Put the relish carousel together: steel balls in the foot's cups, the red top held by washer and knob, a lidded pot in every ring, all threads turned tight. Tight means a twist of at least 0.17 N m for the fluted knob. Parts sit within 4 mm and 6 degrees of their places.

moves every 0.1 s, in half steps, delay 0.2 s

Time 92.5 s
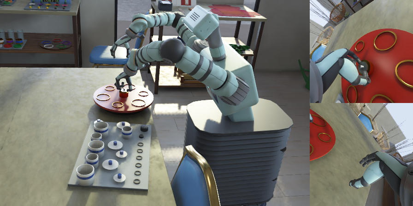C529 R469660660500600500403500476057t513504605i517574605m503574605e546620717 L479680595511599490588485455017t514482591i514442591m505462554e527602529

L503460499t500500499i499492501m500501506e509486501
L503452499t498504500i499495500m500500504
L504454498t500509506i500493506
R504496498 L504472498t500512511i500489513m500500501
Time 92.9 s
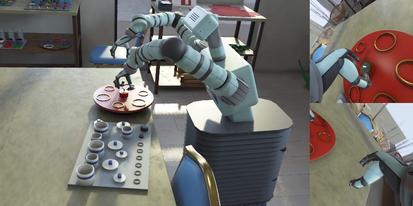C529 R469660660500600500403500476057t513504605i517574605m503574605e546621717 L479676595512599490588485455027t513487591i513431591m505464560e529600528

L501488498t500514512i500487512m500500501
Lt500514507i501490505
Lt501509502i501494500
Lt500505499
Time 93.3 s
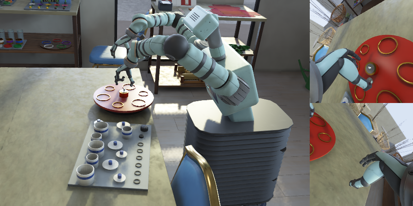C529 R469660659500600500403500476057t513504605i517574605m503574605e546621717 L479670595512599490588485455047t513500602i512417604m505464562e530598528

hold
Li501500500m500499508
Lt500501500i503500501m499490528
Lt500501500i504500500m498465540
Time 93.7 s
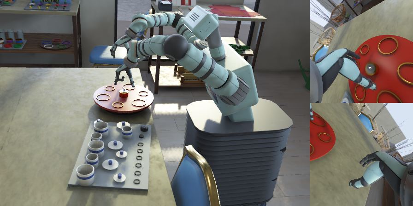C529 R469660659500600500403500476057t513504605i517574605m503574605e546621717 L479670595512599490588485455059t513509603i513411604m505464562e530598528

Lm499454531
Li502499500m500459514
Lm500477502
Lm500489500
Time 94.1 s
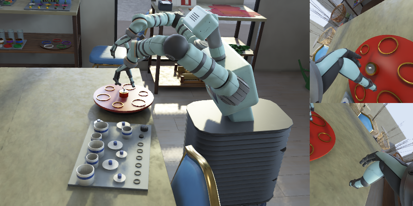C529 R469660659500600500403500476057t513504605i517574605m503574605e546621717 L479670595512599490588485455074t513511603i517414605m503434603e530598528

hold
hold
L506478490
L511462478500502500500
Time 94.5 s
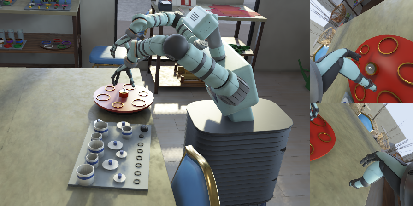C529 R469660659500600500403500476057t513504605i517574605m503574605e546621717 L479670595512599490588485455080t513511603i518411604m504411605e530598528

L522470452502506501500
L533488426503512502500t500493501i500503501m500503500
L538502413505518503500t500487501i500508501m500509500
L540510410505522503500t500485501i500511501m500512500e532520398
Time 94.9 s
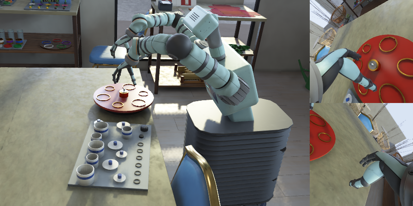C529 R469660660500600500403500476057t513504605i517574605m503574605e546620717 L481665590511599490587486453080t513511603i518411604m504410605e533596521

L540514410505524503500t500487500i500512500m500512500e539528397
L540516410505526503500t500494500i500511500m500512500e544540396
L540516410508526502500t500494500i500510500m500510500e551550400
L539514409508526502500t500493500i500501500m500501500
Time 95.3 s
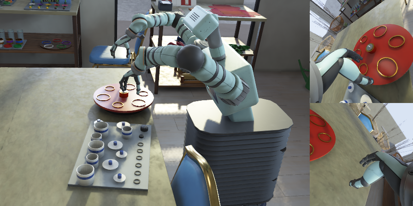C529 R469660659500600500403500476057t513504605i517574605m503574605e546620717 L490667571506600493579491439060t513495605i518423606m504422605e542599498

L540516407505526503500t500497500i500501500m500502500
L540516410505524503500i500501500
L537520420503518502500t500496500i500505500m500503500
L531524433502514501500t500501500i500499500m500501500
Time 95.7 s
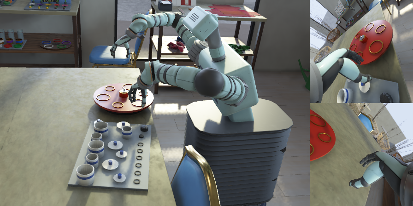C529 R469660659500600500403500476057t513504605i517574605m503574605e546621717 L498671551502600498565497424046t513488604i518430606m504429605e556610477

L520528456t500496500i500502500m500502500
L511528478500502500500t500502500i500500499
L505516491i500501500
hold
